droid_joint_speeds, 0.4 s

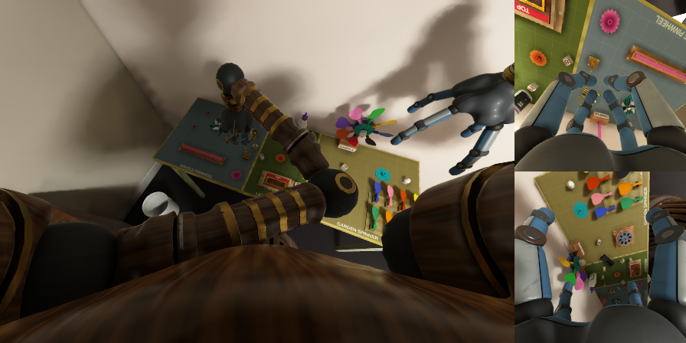R joints 106 95 -73 131 105 -99 -67, 378 -531 358, 0 1 -100, -8 100 1, 195, tips 0 -110 179, 110 0 179, 0 110 179, -110 0 179. L joints -78 74 91 118 -76 -96 -86, 556 50 147, 0 0 -100, -68 73 0, 24, tips 0 22 179, 22 0 179, 0 -22 178, -22 0 178. Torso joints 272. Camera 95 -8 763, 43 -2 -90, -5 -100 0

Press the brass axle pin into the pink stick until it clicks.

[0.00, 0.00, 0.00, 0.00, 0.00, 0.00, 0.00, 0.00, 0.000, 0.000, 0.000, 0.000, 0.000, 0.000, 0.000, 0.000, 0.000, 0.000, 0.000, 0.000, -0.12, -0.06, 0.04, -0.02, 0.07, 0.01, -0.26, 0.87, 0.000, 0.000, 0.000, 0.000, 0.000, 0.000, 0.000, 0.000, 0.000, 0.000, 0.000, 0.000, -0.001]
